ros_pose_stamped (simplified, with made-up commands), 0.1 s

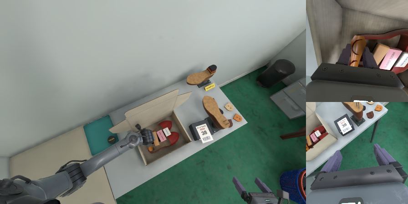R 289 -406 1078, 62 23 -75, 31 -95 -4, 94. L 329 106 859, 4 5 -100, 72 -69 -1, 37. Base. Head 20 66. Camera 216 20 1790, 38 14 -91, 34 -94 0
right_pose: {position: {x: 0.2894, y: -0.4061, z: 1.0778}, orientation: {x: -0.926, y: -0.138, z: -0.344, w: 0.073}}
right_gripper: {position: 0.0940}
left_pose: {position: {x: 0.3288, y: 0.1056, z: 0.8586}, orientation: {x: -0.919, y: -0.392, z: -0.031, w: 0.017}}
left_gripper: {position: 0.0372}
base: {forward: 0.0000, left: 0.0000, turn_left: 0.000}
head: {pan: 0.349, tilt: 1.150}

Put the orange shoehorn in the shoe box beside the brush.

right_pose: {position: {x: 0.2895, y: -0.4060, z: 1.0778}, orientation: {x: -0.926, y: -0.138, z: -0.344, w: 0.073}}
left_pose: {position: {x: 0.3287, y: 0.1051, z: 0.8575}, orientation: {x: -0.919, y: -0.392, z: -0.031, w: 0.016}}
left_gripper: {position: 0.0522}
base: {forward: -0.0001, left: -0.0001, turn_left: 0.000}
